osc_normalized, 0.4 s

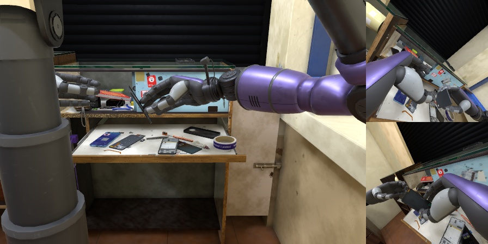R 554 -149 177, -15 86 -48, 95 26 18, 49, tips 26 47 217, 37 120 219, 7 124 219, -22 118 213, -48 122 191. L 548 58 244, 22 -96 -19, -97 -23 2, 86, tips 27 -26 218, 37 -138 219, 7 -138 219, -22 -139 213, -48 -143 191. Camera -452 -272 434, 95 -1 -31, -1 -100 0

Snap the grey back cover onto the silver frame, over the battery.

[-0.005, -0.027, 0.079, 0.317, 0.164, -0.154, 0.59, 0.000, 0.000, 0.000, 0.000, 0.000, 0.000, 0.000, 0.000, 0.000, 0.000, 0.000, 0.000, 0.000, 0.000, 0.000, 0.023, -0.440, 0.033, -0.173, -0.050, -0.244, -0.03, 0.000, 0.000, 0.000, 0.000, 0.000, 0.000, 0.000, 0.000, 0.000, 0.000, 0.000, 0.000, 0.000, 0.000, 0.000]
